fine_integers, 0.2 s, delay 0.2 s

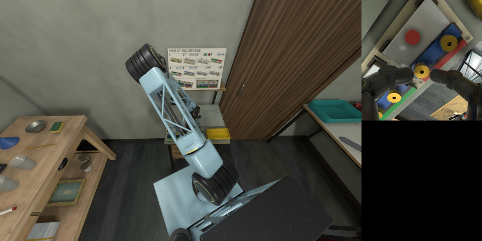R 480 -168 49, -11 -3 -99, -96 -27 11, 23, tips 0 -24 158, 30 110 169, 0 22 161, -30 107 170. Camera 9 171 936, 57 -27 -78, -43 -90 0
47959,-16774,4932,24344,-18440,-1093,2327,0,-2428,15815,3034,11037,16862,0,2229,16084,-3034,10711,17007

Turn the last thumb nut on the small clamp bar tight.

47893,-16866,4808,26901,-14248,-872,2406,0,-2482,15825,3034,12318,15863,0,2253,15987,-3034,12341,15768
